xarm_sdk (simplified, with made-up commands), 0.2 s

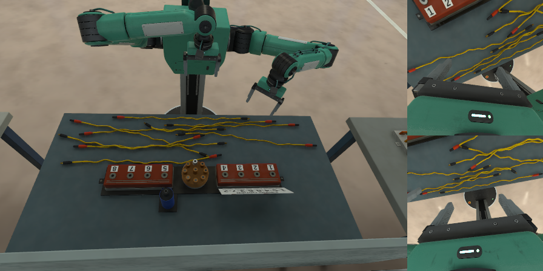R 423 17 377, 0 0 -100, 0 -100 0, 110. L 483 285 253, 9 -18 -98, -56 -82 10, 110. Base. Camera 1135 -39 945, -58 8 -81, 4 100 7
right.set_servo_cartesian([423.3, 16.9, 377.2, 179.8, 0.2, 0.0])
right.set_gripper_position(850)
left.set_servo_cartesian([483.4, 285.4, 252.7, 174.1, -10.2, -33.2])
left.set_gripper_position(850)
base.move(0.0, 0.0, 0.0)

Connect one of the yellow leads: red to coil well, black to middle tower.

right.set_servo_cartesian([423.6, 16.8, 376.9, 179.9, 0.1, 0.0])
left.set_servo_cartesian([485.7, 276.1, 255.6, 177.0, -9.9, -35.7])
base.move(-0.1, -0.1, 0.0)
